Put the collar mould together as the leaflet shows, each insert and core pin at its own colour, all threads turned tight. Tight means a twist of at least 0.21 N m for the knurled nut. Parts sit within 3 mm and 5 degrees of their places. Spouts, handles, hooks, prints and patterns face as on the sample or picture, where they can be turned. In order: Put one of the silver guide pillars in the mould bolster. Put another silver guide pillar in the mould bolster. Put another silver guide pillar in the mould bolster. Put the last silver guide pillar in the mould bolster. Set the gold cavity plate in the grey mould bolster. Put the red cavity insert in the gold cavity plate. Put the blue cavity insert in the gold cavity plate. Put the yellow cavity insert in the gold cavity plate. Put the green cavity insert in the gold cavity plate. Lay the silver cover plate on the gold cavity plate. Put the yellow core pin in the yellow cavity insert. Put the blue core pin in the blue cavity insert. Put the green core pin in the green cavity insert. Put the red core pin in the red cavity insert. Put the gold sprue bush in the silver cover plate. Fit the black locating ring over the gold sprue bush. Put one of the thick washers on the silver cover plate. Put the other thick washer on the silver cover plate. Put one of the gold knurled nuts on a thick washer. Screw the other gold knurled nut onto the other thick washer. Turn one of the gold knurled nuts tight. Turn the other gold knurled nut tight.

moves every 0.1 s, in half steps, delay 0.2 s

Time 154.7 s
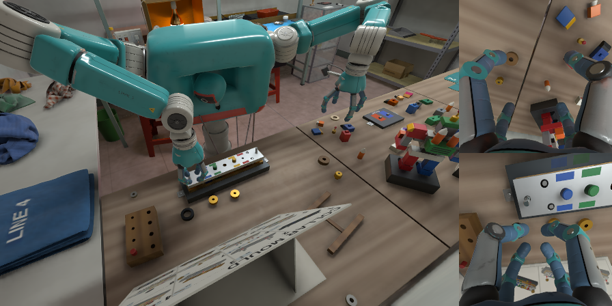C543 R468612350500600499589499454026t500480622i519500623m500519623r481500623e406519352 L591594406500600500499500600094t500554623i554500623m500446623r446500623e622536471

R436498414500500500500e456522503
R436500414e462522502
R436502414e470524500
R436506416500500500500e480524497
R441516422
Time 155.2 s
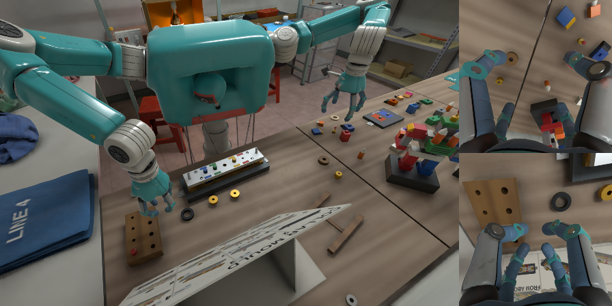C543 R450612326500600500589499454028t500479623i521500623m500520623r480500623e392525353 L591594406500600500499500600094t500554623i554500623m500446623r446500623e622536471

R448528433
R467534458
R487534483
R498520496
hold
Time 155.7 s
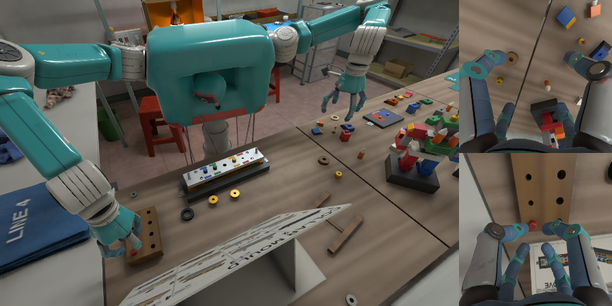C543 R434617305500600501589500454028t500479623i521500623m500520623r480500623e388533351 L591594406500600500499500600094t500554623i554500623m500446623r446500623e622536471

hold
hold
R500508502500500502500
R498518502
R498522502500500502500
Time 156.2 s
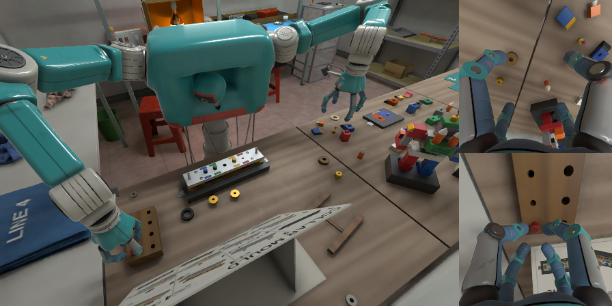C543 R433621304500600500589500454028t500479623i521500623m500520623r480500623e389535350 L591594406500600500499500600094t500554623i554500623m500446623r446500623e622536471

R500520502
R500518502
R500512500
R500504500
hold
